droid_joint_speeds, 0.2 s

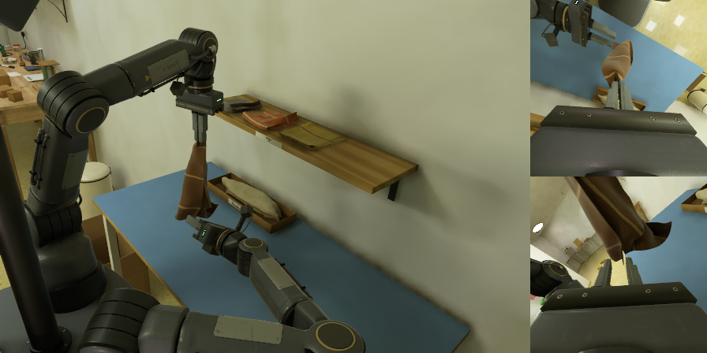R joints 46 74 68 122 -1 19 -59, 364 62 183, -4 99 -11, 81 -3 -59, 25. L joints -76 46 -96 73 -152 -103 9, 421 117 392, 0 0 -100, -34 94 0, 3. Torso joints 523. Base. Camera -76 -664 784, 60 64 -48, 75 -66 6

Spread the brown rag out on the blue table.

[-0.18, 0.08, -0.04, -0.04, -0.01, -0.15, 0.01, 0.79, 0.00, 0.00, 0.00, 0.00, 0.00, 0.00, 0.00, 1.00, 0.000, 0.000, 0.000, 0.00]
